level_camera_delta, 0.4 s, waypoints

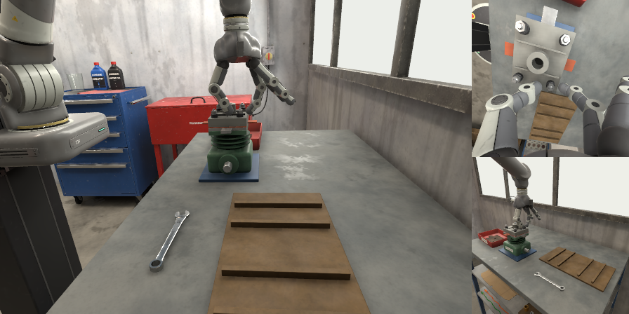R 4 118 695, 0 100 0, 99 0 11, 31, tips 0 -29 175, 30 125 157, 0 26 179, -30 125 157. Camera 308, -2 35 94, 100 5 0

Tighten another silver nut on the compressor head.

R501470519500496500494t500503501i500499501m500497499r500499501
